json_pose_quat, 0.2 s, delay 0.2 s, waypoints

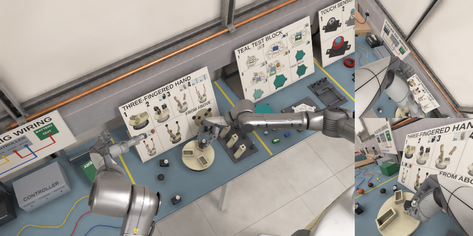R 648 9 91, -24 63 -74, 93 36 0, 6, tips 16 35 134, 17 64 135, 7 49 68, -11 47 60. L 582 342 629, 41 -83 -38, -71 -55 44, 104, tips 9 10 133, 25 -112 135, 7 -113 135, -11 -113 131. Camera 131 446 1407, 44 -27 -85, -59 -81 -5
{"right": {"position": [0.648, 0.009, 0.091], "rotation": [0.296, -0.526, -0.771, -0.204], "gripper": 0.006, "thumb": [0.016, 0.035, 0.134], "index": [0.017, 0.064, 0.135], "middle": [0.007, 0.049, 0.068], "ring": [-0.011, 0.047, 0.060]}, "left": {"position": [0.582, 0.342, 0.629], "rotation": [0.401, 0.790, -0.255, 0.387], "gripper": 0.104, "thumb": [0.009, 0.010, 0.133], "index": [0.025, -0.112, 0.135], "middle": [0.007, -0.113, 0.135], "ring": [-0.011, -0.113, 0.131]}}

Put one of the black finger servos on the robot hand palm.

{"right": {"position": [0.647, 0.009, 0.089], "rotation": [0.296, -0.522, -0.774, -0.200], "gripper": 0.000, "thumb": [0.019, 0.063, 0.122], "index": [0.022, 0.035, 0.122]}, "left": {"position": [0.582, 0.341, 0.629], "rotation": [0.400, 0.790, -0.255, 0.387], "gripper": 0.075, "index": [0.017, -0.113, 0.135], "middle": [0.006, -0.047, 0.086], "ring": [-0.012, -0.045, 0.090]}}
